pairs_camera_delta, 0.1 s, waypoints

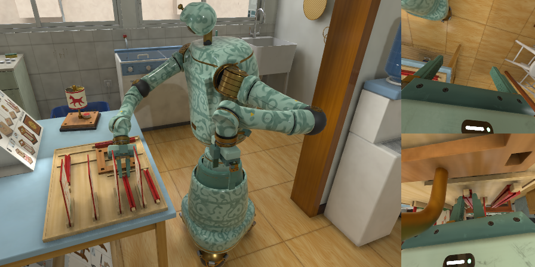R -306 165 1100, 16 95 -26, 91 -4 41, 19. L 73 132 887, -3 87 49, 37 46 -81, 110. Base. Camera 717, 2 -88 -48

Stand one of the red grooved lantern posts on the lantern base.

R: position x=+1 y=-1 z=+0 grip=-19 | L: position x=-1 y=-1 z=+0 rotation rx=-0.4 ry=+0.2 rz=-0.6 | base forward=+0 left=+0 turn_left=+0.0
